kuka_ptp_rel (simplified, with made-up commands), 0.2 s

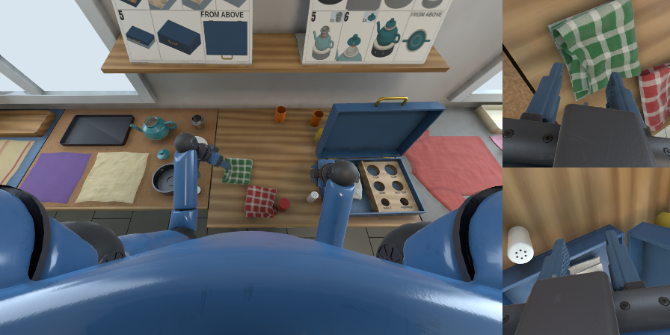R joints 11 -14 136 4 -98 -99, 406 -259 131, 42 0 -91, 91 0 42, 44. L joints 1 3 110 25 -103 -25, 475 127 88, 14 -42 -90, -55 -79 28, 51. Torso joints 692. Base. Head 0 63. Camera 94 0 798, 45 0 -89, 0 -100 0

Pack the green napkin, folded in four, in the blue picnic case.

L: PTP_REL {A1 -1.89, A2 -1.00, A3 1.89, A4 -2.74, A5 1.52, A6 -5.32}
